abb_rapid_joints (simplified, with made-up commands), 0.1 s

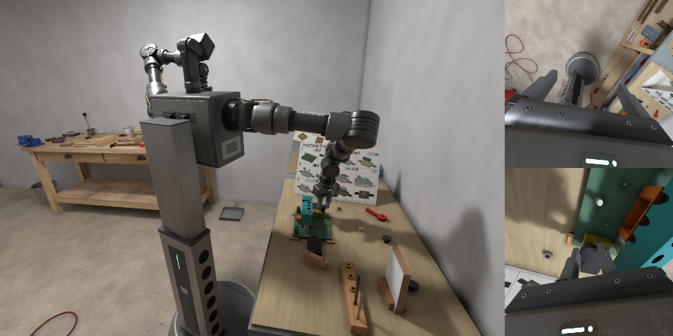R joints 75 82 -114 118 -47 -16 65, 317 -473 77, 9 11 -99, -80 60 -1, 32. L joints 149 41 -112 133 -73 44 -144, 359 260 488, 1 0 -100, 57 -82 0, 110. Torso joints 889. Base. Camera -684 -788 691, 76 54 -37, 56 -83 -5
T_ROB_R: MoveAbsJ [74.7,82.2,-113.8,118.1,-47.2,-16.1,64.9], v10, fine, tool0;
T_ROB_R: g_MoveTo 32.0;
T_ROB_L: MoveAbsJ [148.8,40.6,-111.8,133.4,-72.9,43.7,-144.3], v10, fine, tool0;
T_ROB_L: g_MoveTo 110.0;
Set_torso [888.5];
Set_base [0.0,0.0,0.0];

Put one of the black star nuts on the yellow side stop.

T_ROB_R: MoveAbsJ [74.7,82.2,-113.8,117.9,-47.2,-15.9,64.4], v10, fine, tool0;
T_ROB_R: g_MoveTo 43.0;
